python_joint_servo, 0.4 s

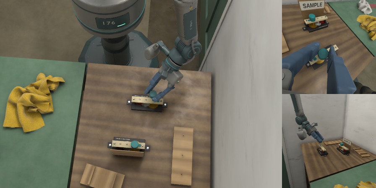R joints -32 50 117 -76 49 -18, 514 92 110, 37 -63 -68, -86 -51 0, 28. Torso joints 275. Base. Camera 925 -16 1315, -32 6 -94, 18 98 0
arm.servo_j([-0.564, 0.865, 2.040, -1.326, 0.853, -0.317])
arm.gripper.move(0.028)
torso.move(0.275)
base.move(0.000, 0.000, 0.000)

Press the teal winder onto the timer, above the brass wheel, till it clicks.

arm.servo_j([-0.564, 0.905, 2.011, -1.364, 0.842, -0.309])
arm.gripper.move(0.017)
